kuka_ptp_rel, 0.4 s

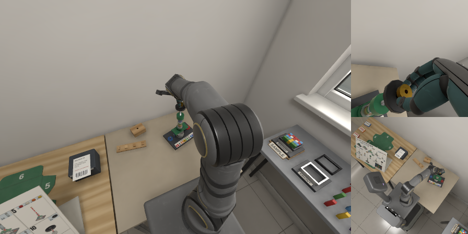R joints -18 3 -26 114 -35 36 62, 485 -110 265, 4 2 -100, 70 -72 2, 17, tips 12 24 104, 18 55 105, 3 54 105. Torso joints 579. Base. Camera 11 126 750, 62 -27 -74, -40 -92 0

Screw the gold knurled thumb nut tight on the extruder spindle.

PTP_REL {A1 -4.31, A2 17.57, A3 -3.97, A4 -20.44, A5 9.75, A6 29.98, A7 29.45}
GRIP(2.7)
